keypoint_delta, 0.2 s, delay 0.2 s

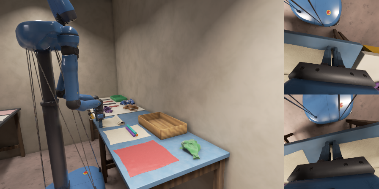R -405 527 1408, 0 100 1, -38 0 92, 13. L -494 527 1602, 0 100 0, -42 0 91, 10. Base. Camera 541, -1 17 99, 100 4 0

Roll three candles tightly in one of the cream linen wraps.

R498503505495501507502500492 L503502495501500493494500508 B500500500
